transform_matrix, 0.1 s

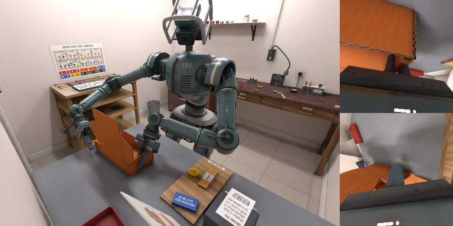R 573 -162 40, 9 75 -66, 4 -66 -75, 0. L 479 94 33, 58 3 -82, -6 100 0, 9. Base. Camera 788 576 551, -65 -62 -44, -69 73 0
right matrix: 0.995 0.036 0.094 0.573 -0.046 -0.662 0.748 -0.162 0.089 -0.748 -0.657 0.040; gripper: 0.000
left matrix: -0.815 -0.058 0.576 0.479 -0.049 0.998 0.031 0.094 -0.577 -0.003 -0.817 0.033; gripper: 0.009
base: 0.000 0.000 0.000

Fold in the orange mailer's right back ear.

right matrix: 0.994 0.035 0.104 0.564 -0.054 -0.667 0.743 -0.166 0.096 -0.744 -0.661 0.036
left matrix: -0.795 -0.062 0.603 0.478 -0.053 0.998 0.034 0.095 -0.604 -0.005 -0.797 0.023; gripper: 0.000
